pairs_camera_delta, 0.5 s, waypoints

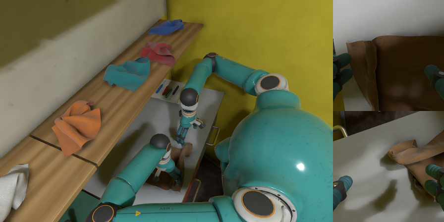R 102 108 932, 7 69 72, -63 59 -50, 98, tips 0 -58 146, 12 57 147, -12 58 147. L -3 276 839, 8 70 71, -90 -25 35, 98, tips 0 58 146, 12 -57 147, -12 -57 147. Base. Camera 1659, -7 -70 -71

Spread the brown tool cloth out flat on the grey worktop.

R: position x=-6 y=-15 z=-1 rotation rx=+0.1 ry=-15.0 rz=-14.8 grip=+1 thumb thumb_x=+0 thumb_y=+0 thumb_z=+0 index index_x=+0 index_y=+0 index_z=+0 middle middle_x=+0 middle_y=+0 middle_z=+1 | L: position x=-9 y=-10 z=-19 rotation rx=+0.5 ry=-1.3 rz=+1.2 grip=+1 thumb thumb_x=+0 thumb_y=+0 thumb_z=+0 index index_x=+0 index_y=+0 index_z=+0 middle middle_x=+0 middle_y=-1 middle_z=+0 | base forward=+0 left=+0 turn_left=+0.0
